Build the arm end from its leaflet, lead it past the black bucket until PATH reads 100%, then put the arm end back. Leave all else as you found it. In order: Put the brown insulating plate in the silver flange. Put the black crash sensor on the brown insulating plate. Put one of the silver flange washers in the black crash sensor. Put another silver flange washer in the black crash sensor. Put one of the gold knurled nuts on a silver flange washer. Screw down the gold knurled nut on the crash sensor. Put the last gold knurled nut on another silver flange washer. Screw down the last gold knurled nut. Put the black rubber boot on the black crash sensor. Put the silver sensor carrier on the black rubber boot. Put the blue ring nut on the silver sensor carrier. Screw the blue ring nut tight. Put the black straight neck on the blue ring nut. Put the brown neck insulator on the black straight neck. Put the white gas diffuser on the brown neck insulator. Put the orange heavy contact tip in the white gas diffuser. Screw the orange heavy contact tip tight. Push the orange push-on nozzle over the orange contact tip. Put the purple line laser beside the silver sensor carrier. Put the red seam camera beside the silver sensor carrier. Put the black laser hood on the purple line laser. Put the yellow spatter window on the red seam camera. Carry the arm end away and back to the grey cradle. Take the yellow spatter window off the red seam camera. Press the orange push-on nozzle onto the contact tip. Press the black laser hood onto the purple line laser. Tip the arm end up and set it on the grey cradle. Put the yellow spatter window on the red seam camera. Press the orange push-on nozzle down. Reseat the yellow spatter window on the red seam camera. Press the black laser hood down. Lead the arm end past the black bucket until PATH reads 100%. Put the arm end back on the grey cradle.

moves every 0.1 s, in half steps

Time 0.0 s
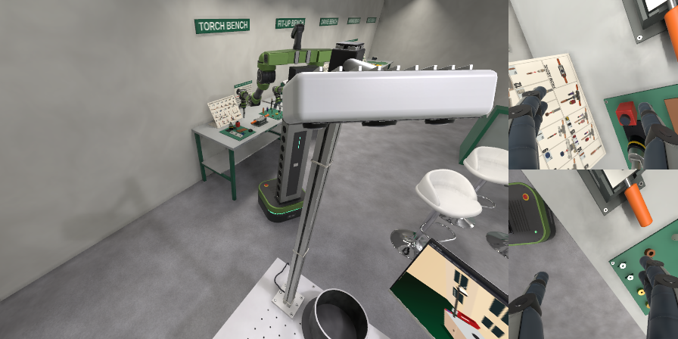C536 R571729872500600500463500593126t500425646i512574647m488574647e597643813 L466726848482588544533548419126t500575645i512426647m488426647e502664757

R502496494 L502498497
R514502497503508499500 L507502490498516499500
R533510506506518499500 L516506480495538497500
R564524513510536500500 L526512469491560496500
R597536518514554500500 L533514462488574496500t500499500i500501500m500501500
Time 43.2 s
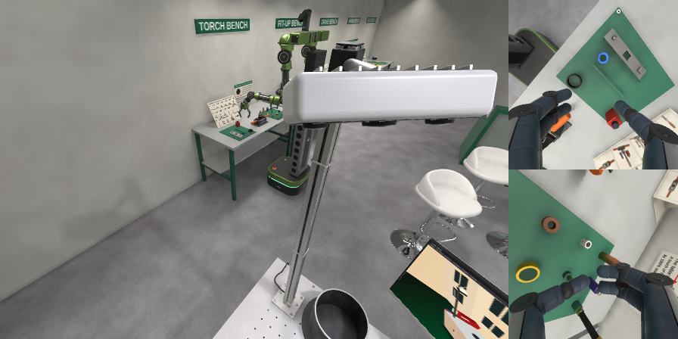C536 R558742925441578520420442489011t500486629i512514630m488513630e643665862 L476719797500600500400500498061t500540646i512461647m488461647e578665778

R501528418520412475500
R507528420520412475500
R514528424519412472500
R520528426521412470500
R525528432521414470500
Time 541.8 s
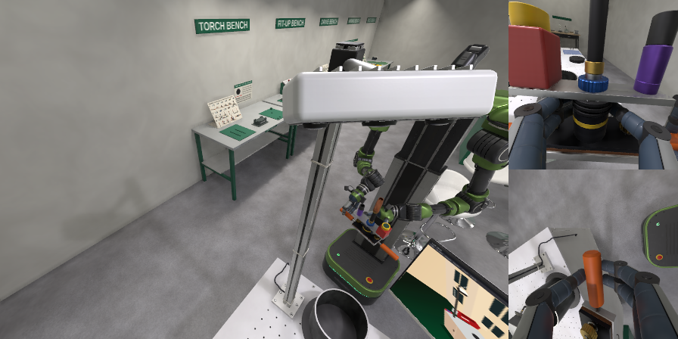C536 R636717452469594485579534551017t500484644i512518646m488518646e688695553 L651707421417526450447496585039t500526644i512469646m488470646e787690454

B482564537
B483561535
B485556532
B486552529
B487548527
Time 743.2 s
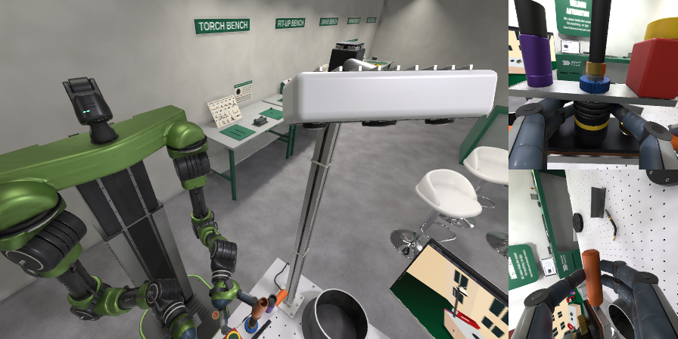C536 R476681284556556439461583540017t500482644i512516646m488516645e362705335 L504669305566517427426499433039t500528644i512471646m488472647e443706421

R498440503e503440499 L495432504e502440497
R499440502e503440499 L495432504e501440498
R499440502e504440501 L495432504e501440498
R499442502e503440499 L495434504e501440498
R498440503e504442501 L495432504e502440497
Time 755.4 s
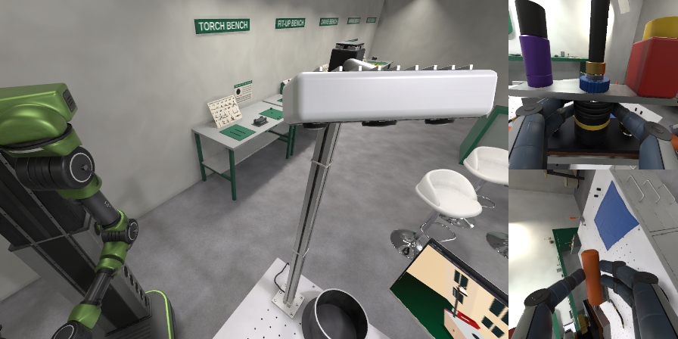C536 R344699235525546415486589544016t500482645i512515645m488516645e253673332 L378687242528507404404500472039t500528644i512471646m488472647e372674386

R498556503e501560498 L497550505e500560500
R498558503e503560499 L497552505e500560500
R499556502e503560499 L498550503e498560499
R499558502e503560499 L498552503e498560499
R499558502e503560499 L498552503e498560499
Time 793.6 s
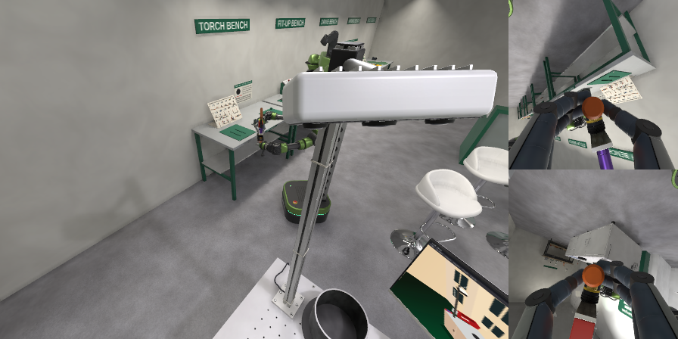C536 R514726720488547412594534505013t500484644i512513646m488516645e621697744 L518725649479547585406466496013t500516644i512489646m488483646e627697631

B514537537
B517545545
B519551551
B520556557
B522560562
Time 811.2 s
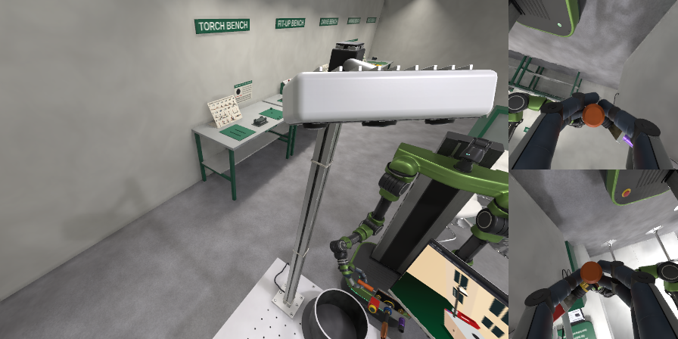C536 R664808403574549454561478576014t500482645i512513646m488513644e706783487 L718808357440549563438521425006t500515644i512499643m488483644e790783417

hold
hold
hold
hold
R498502499497500505500 L499502497496500502500
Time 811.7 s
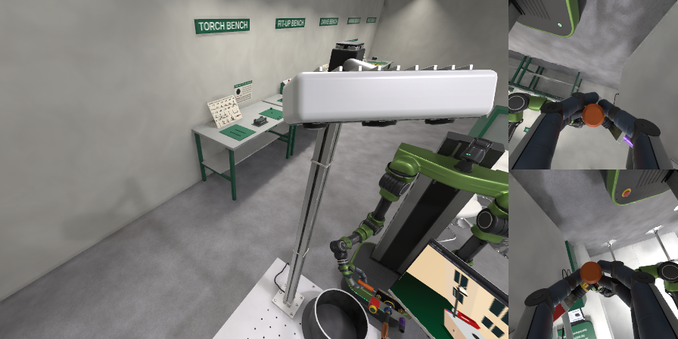C536 R663808403575549454561478576014t500482645i512513646m488513644e706783487 L718808358440549563438521425006t500515644i512499643m488483644e791783417

R495512497493500507500t500531483m500484494 L496512495492500504500t500473485i500501500
R491520492488500511500 L494522491489500509500
R490528490485500511500 L491528489485500511500
R487532486483500515500 L489534485483498515500
R484536484481500516500 L488536482481498516500
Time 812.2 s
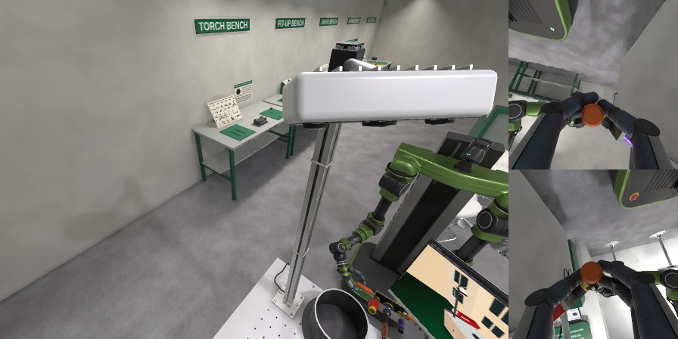C536 R662812401572549451562486578014t500482645i512513646m488513644e706783487 L717812356438550560436512424006t500514644i512498644m488483644e791783418

R484538481480502518500 L485540480479498517500
R480540479479502520500 L484540477479498517500
R480540476476502520500 L481540475476498517500
R477540474476500520500 L479540474477498518500
R477538474475500522500 L479540471477498518500
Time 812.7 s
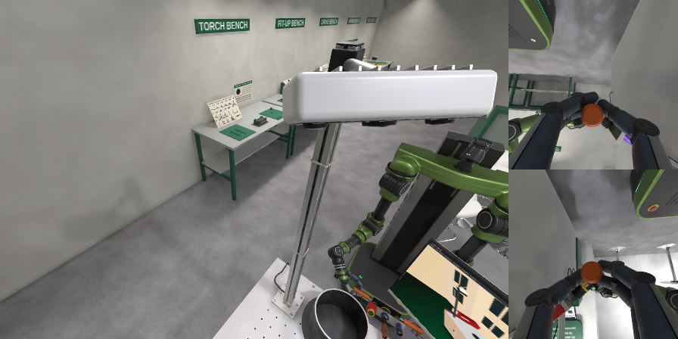C536 R658821397567550445562504578014t500482645i512514646m488513645e705783487 L713820351432550553436495423006t500514644i512498644m488483644e790783416

R475538473476502520500 L479538471477498518500i500500499m500531484
R477534474476502520500 L479536471477498518500
R477532474477502518500 L479532471477498518500
R477526474480500518500 L479528474479498517500
R478524475481500516500 L481524475481498514500
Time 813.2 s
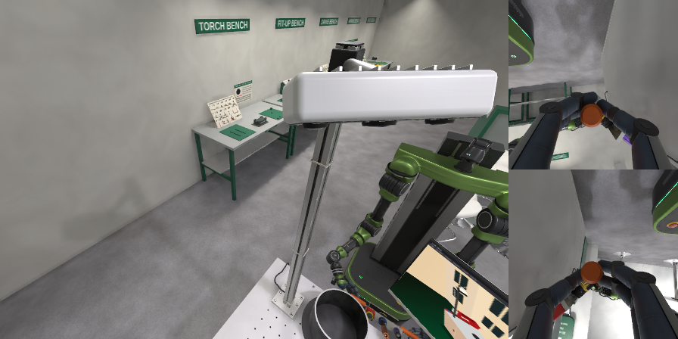C536 R654828391561549437561523576014t500482645i512514646m488513645e701783484 L709828346426548546438476425006t500513643i512497643m488482644e789783412

R480518479484502516500 L483518479484498513500
R484514481486502513500 L486514481486498510500
R488508489490502510500 L492508487490498508500
hold
hold
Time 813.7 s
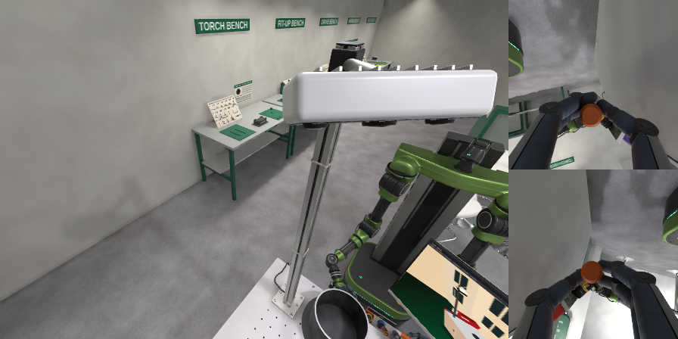C536 R651832388557548434559533574014t500482645i512514646m488513645e698782482 L706831342423547542440466428006t500513643i512497643m488481644e787782408

hold
hold
Li500501500m500533483
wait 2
R497498498495500504500 L499498494498500503500
R493502493492500504500 L494502491494500505500
R489506488490502508500 L490506486492498509500
R484508484488502511500 L488508482489498509500
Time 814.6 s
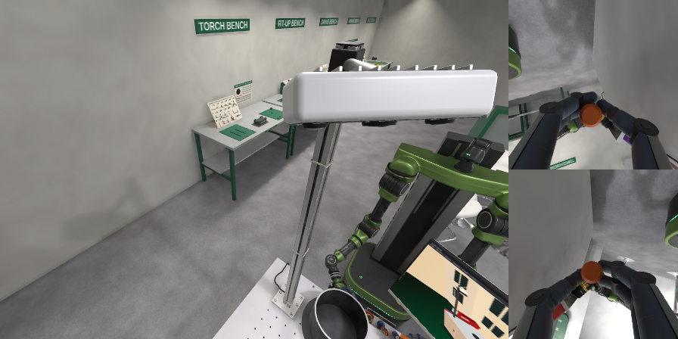C536 R650832387557547432558536573014t500482645i512514646m488513645e696782481 L705832341422547541440463429006t500513643i512497644m488481644e787782407

R484512481486502513500 L485512480488498511500
R480512479484500513500 L483512476485500511500
R478512475483500515500 L479514474484500513500
R477512474481502516500 L478512472483498515500
R475512473481502516500 L479512471483498515500t500476485i500500501
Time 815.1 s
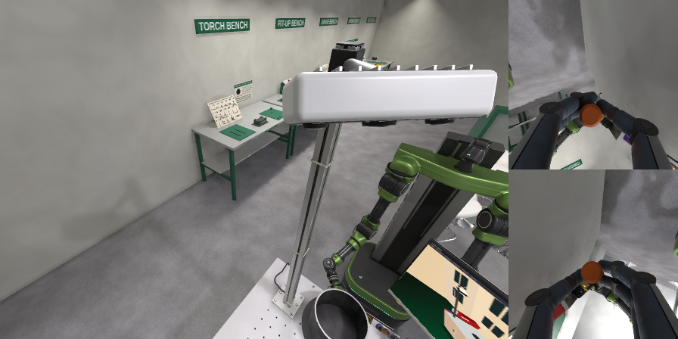C536 R646836382553545428555547569014t500483645i512514646m488513645e691781477 L701836337418544537444452433006t500512643i512497644m488481644e784781400

R475510473481502516500 L479510471483498515500
R475510473481500516500 L478510472483498515500
R477508474481502516500 L478508472483498515500i500502499
R478506475483502515500 L479506474484498513500
R482504477484502513500 L481504475486498513500
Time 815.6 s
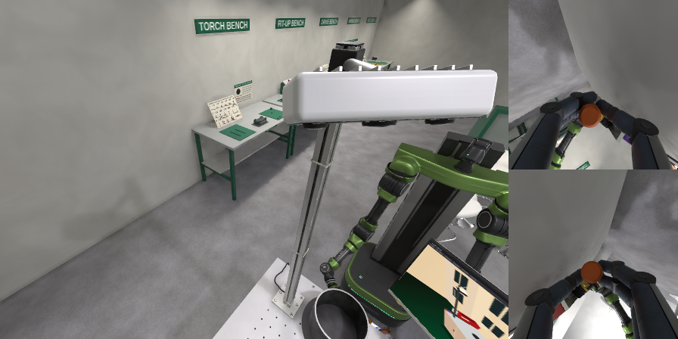C536 R641839376549541423550559563014t500483645i512514646m488513645e683779472 L696838331414540532449440439006t500512643i512497645m488480644e780779391

R482500480486502513500 L484502477488498511500
R484500484489502509500 L488500482489498509500
R490498490 L492498487493498507500
R493496495494500505500
hold
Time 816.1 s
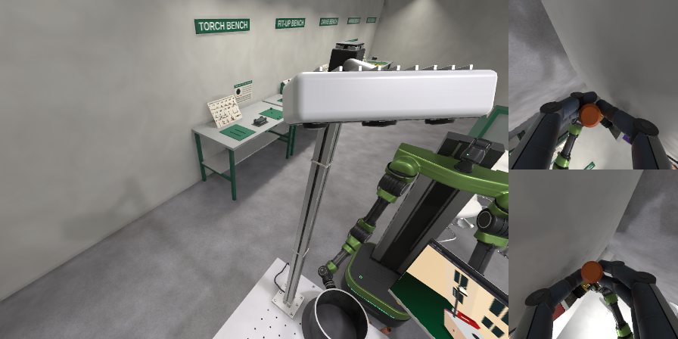C536 R638840373547539421547565559014t500483645i512514646m488514645e677776467 L694839328412537530452433443006t500512643i512497644m488480644e777776383

hold
R501494503499502502500 Li500501500m500535482
R501494503
hold
Rt500530482i500471484m500484494
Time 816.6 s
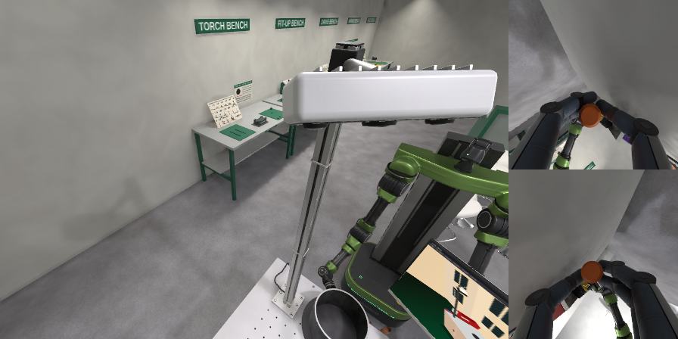C536 R638840373547539420546566559014t500483645i512514646m488514645e677776467 L693840328412537530452433443006t500512643i512497645m488480644e777775383

hold
Le502506501
Re510516507 Le505518513
Re518530513 Le510532524
R501492503e525544517 Le514546532
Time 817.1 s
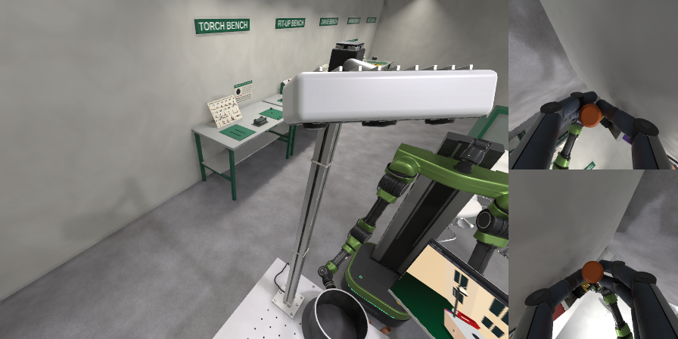C536 R638840373547539421546566559014t500483644i512515646m488514645e678778468 L693840327412537530452433443006t500512643i512497645m488480644e777777384

Re530554521 L503492502e515556537
R501492503e531560522 Le515562537
Re530564521 Le515566537
Re530566521 Le515566535
Re526566518 L503494499e513566531
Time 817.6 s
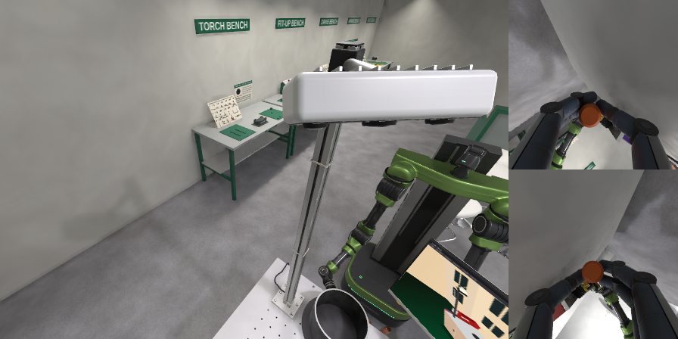C536 R638839373547539421546566560014t500483644i512515646m488514645e683789472 L694839328412537530452433443006t500512643i512497645m488480644e780788391

R501494503e523562516 Le511564527
Re520556514 Le508556523
Re515546510 L502494501e507546517
Re510534507 L502496501e504534512
Le501522506
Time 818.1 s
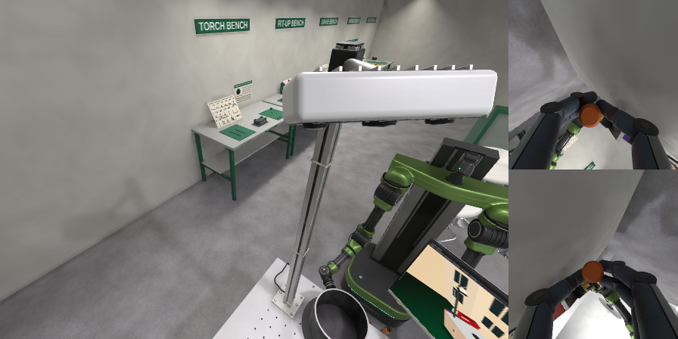C536 R638839373547539421546566560014t500483644i512515646m488514645e687799474 L694839328412537530452433443006t500512643i512497645m488480644e782799396

R501496503
hold
hold
hold
R498500499496500502500 L499498497498498503500
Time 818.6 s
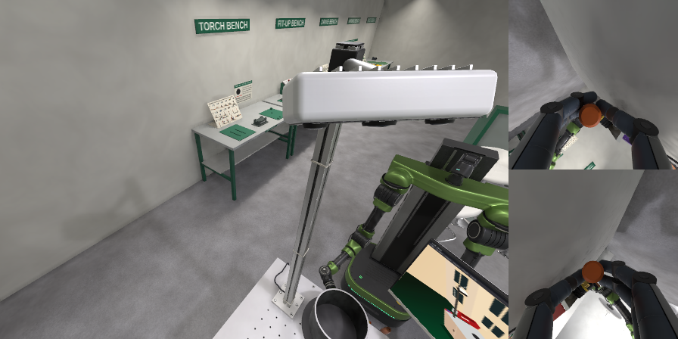C536 R638840373547539421546566559014t500483644i512515646m488514645e687800475 L693840328412537530452433443006t500512643i512497645m488480644e782800396

R495502497494502505500 L497502493495498504500
R493506493491502506500 L496506492494498505500
R491508492490502508500 L494508491493498507500
R491508492490502508500 L494508491493498507500
R490508490 L492508490493498507500
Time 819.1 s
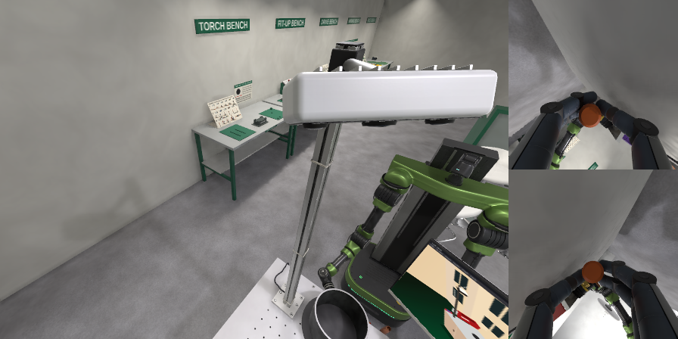C536 R637842371545537419544570556014t500484644i512515646m488514645e685799473 L692842326411536528455429446006t500512643i512497645m488480644e781799393

R491508492493502507500 L492508490493498507500
R491506492493500507500 L494508488493498507500
R495504494490500508500t500529484i500469483m500482494 L496506492493498507500
R497500498490502508500 L498500496493498507500
R497498501490502508500 L501498498493498507500
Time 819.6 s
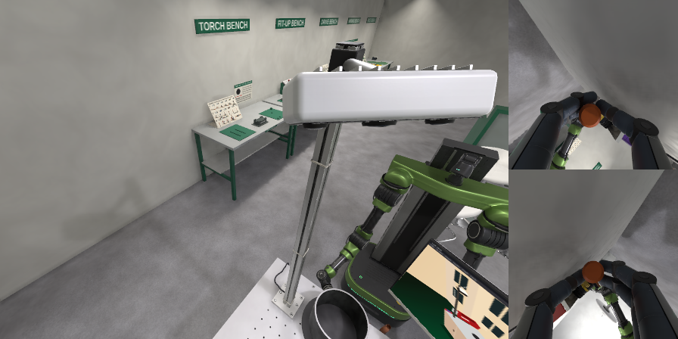C536 R636844370544535417541574553014t500484644i512515646m488514645e681798470 L691844324409533526458425449006t500512643i512497645m488480645e779798389

R499494502490502508500 L502496501493498507500
R501494503490502508500 L502496501493498507500
R501494503490502508500 L502494501493498507500t500478487m500536481
hold
hold
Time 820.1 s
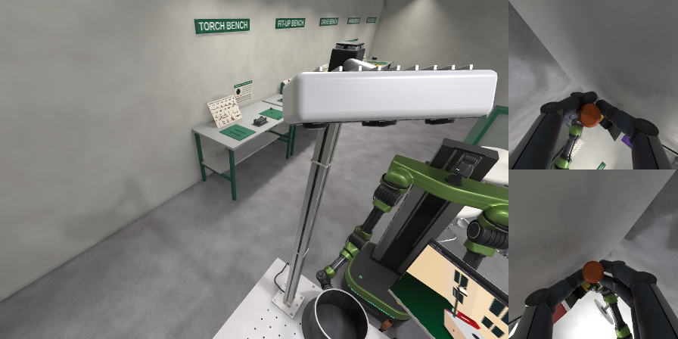C536 R636844370542532415538579549014t500484644i512515646m488515646e681798470 L691844324408531524461421453006t500512642i512497645m488480645e778797388

hold
hold
R504490505500500500500 L505490503
R506486509501500498500 L508486506503500499500
R508480513502502497500 L510482510506500499500
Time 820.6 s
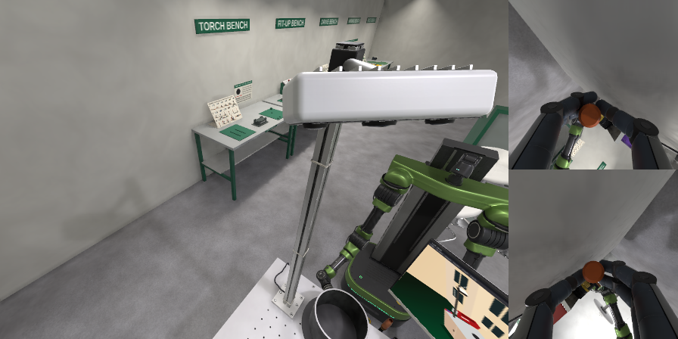C536 R636843370543533416538578550014t500484644i512515646m488515646e681798470 L691843325408531524461421453006t500512642i512497645m488480645e779798389

R508478513503502495500 L511478512507498497500
R508478513505502496500 L511478512508498496500
R508478513505502496500 L510478510
L509482508
L507486505503498499500
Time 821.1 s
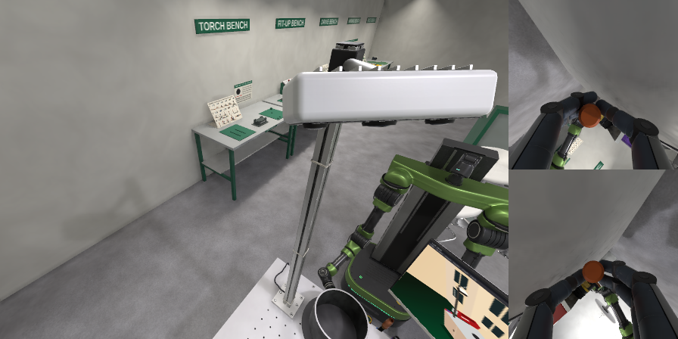C536 R637840372543535417540575552014t500484644i512515646m488515646e685800473 L693840327409533525459424450006t500512643i512497645m488480645e781799394

R502492504
hold
hold
hold
B498504500
B494515500
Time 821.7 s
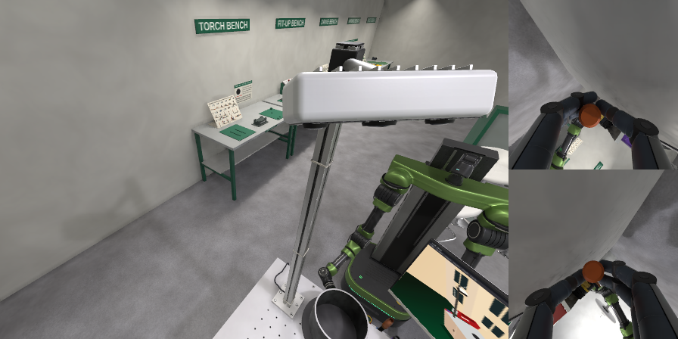C536 R638840372543535417540575552014t500484644i512515646m488515646e686800473 L693840327409533525458424450006t500512643i512497645m488480645e782799394

B488531500
B483544500
B480551501
B480549501
B483542500
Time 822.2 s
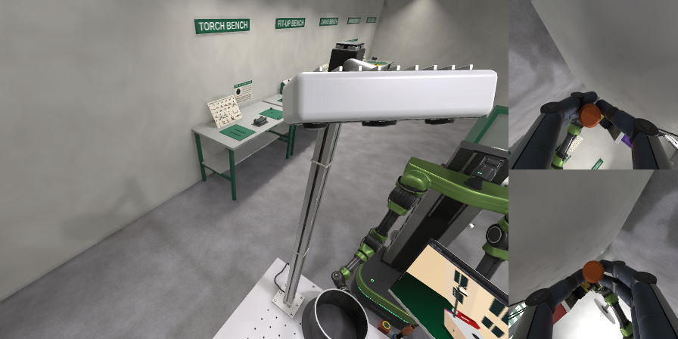C536 R660840365543535417540575552014t500484644i512515646m488515646e708800466 L715840320409533525459424450006t500512642i512497645m488480645e803799388

B489528500
R495496504498500499500t500528485i500468482m500481493
hold
hold
L502494501502498501500
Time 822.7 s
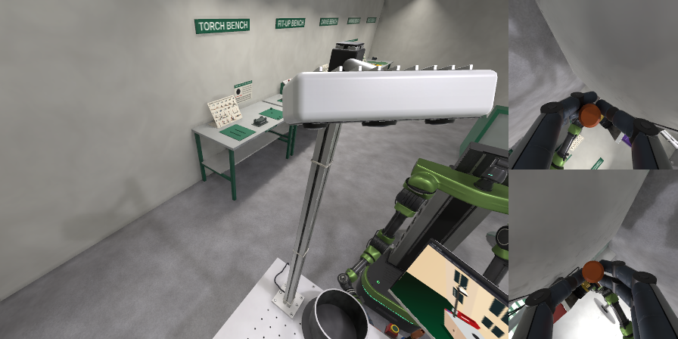C536 R666840363544534417540575552014t500484644i512515646m488515646e714800464 L721840317409533525458424450006t500512643i512497645m488480645e810799385

hold
hold
hold
hold
hold
R501494503499500502500
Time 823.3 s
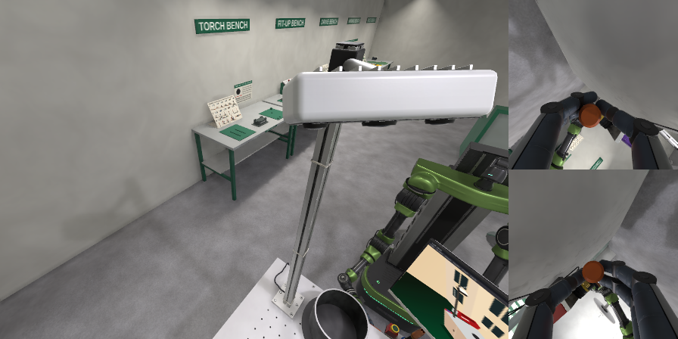C536 R667840363544534417540575552014t500484644i512515646m488514646e714800464 L722840317409533525459424450006t500512643i512497645m488480645e810799385

B503496500
B510485500
B519471500
B526462500
B527461500
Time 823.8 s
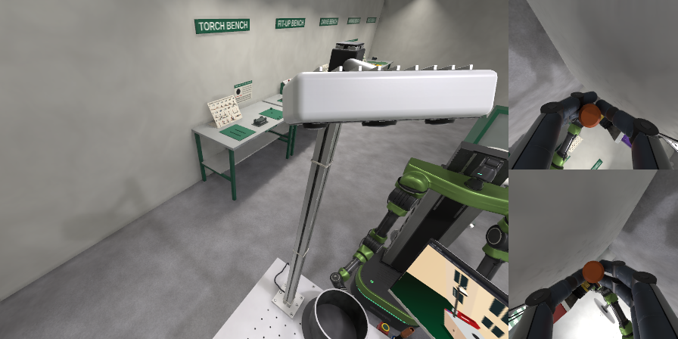C536 R652840364544535417540575553014t500484644i512515646m488514646e702800465 L708840319409533525459424450006t500512643i512497645m488480645e798799386

B522467500
B513480501
B504489501
B499485500
B496470499
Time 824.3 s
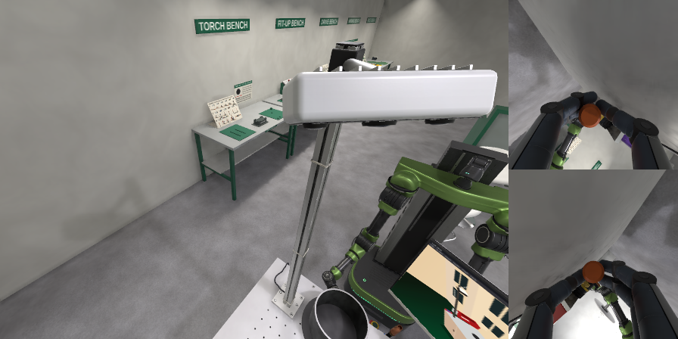C536 R642839367544535418539575553014t500484644i512515646m488514646e690800467 L698840321409532525459424449006t500511642i512497645m488480645e786799389

Lt500479488i500500499m500537480 B496454500
B496444500
B496443500
B496449500
B497462500
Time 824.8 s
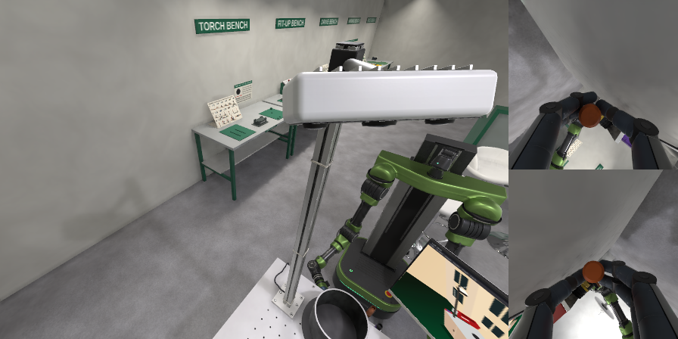C536 R622840386544534417540575553014t500484644i512515646m488514646e671800485 L677840340409533525459424450006t500512643i512497644m488480645e767799407

Li500500501 B498478500
B499489500
B500486500
B500473500
B499458500
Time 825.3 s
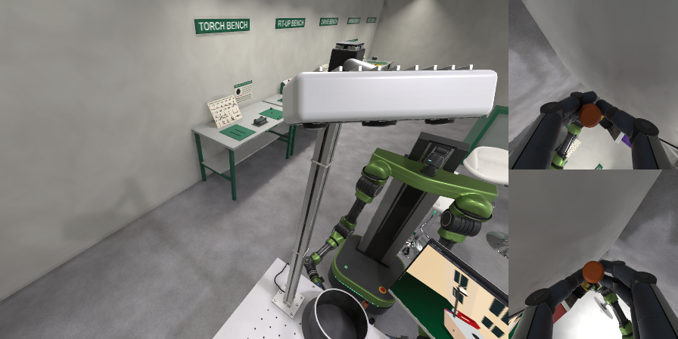C536 R615840392544535418539575553014t500484644i512515646m488514646e663800492 L670840346409532525459424449006t500512643i512496645m488480645e759799414

B499446500
B499438500
B499436500
Lt500480490i500515489m500533484 B499440500
Lt500479489i500512491m500534482 B499447500
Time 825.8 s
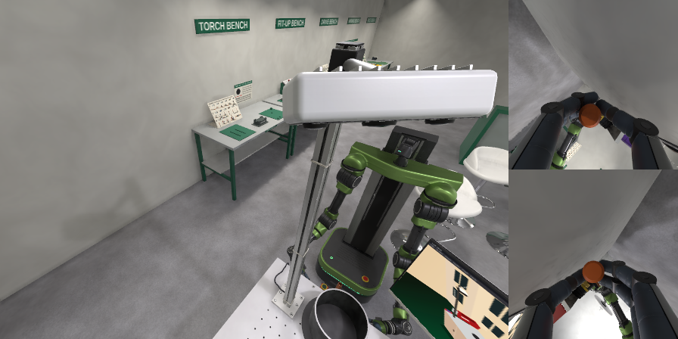C536 R591840412544535417540575553014t500484644i512515646m488514646e640800511 L646840367409533525459424450004t500512643i512500642m488480645e736799433

Li500509493 B499458500
Li500504498m500535482 B500471500
Rt500527486m500481492 B500486500
B501489500
B502478500
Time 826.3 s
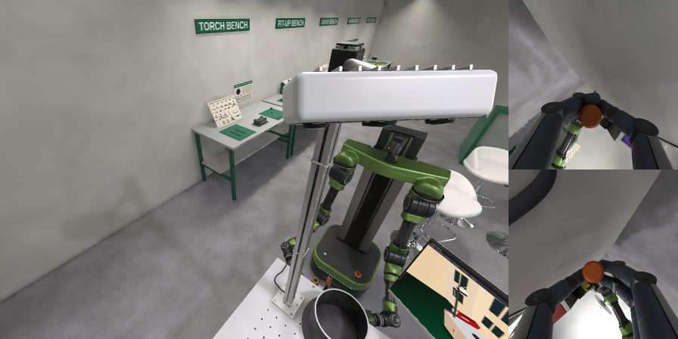C536 R582840419544535417539575553014t500484644i512515646m488514646e630800520 L637840374409532525459424449004t500512643i512501642m488481644e726799442

B504462500
B505452500
B505453500
B504464500
B502482500
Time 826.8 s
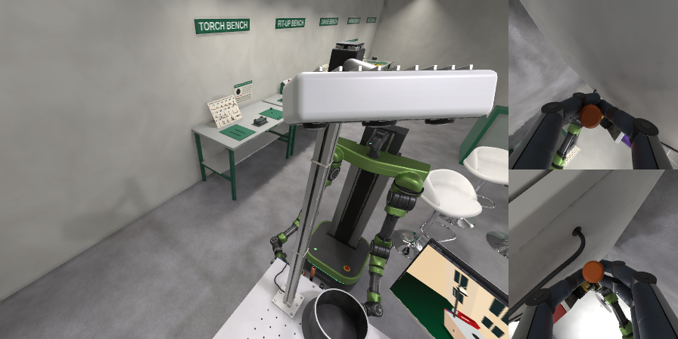C536 R563840431544534417540575552014t500484644i512515646m488514646e612800531 L619840386409533525459424450004t500512643i512501642m488481644e708799453

B500489500
B499480501
B499463501
R493496507498502499500 B499449500
B498445499
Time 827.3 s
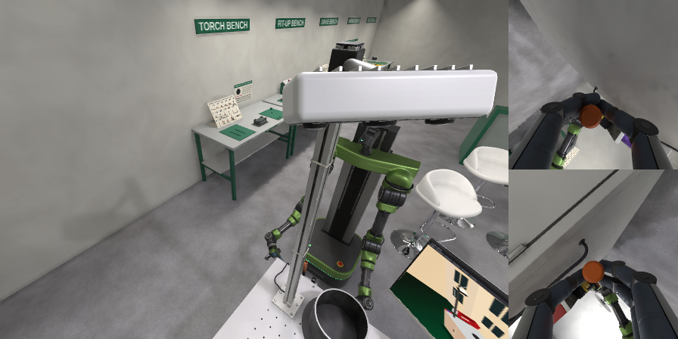C536 R552840441544535417540575553014t500484644i512515646m488514646e602800540 L607840396409533525459424449004t500512643i512501642m488481644e698799462

B498449500
B499461500
B500477500
Lt500479488i500503498 B498489500
B494486500
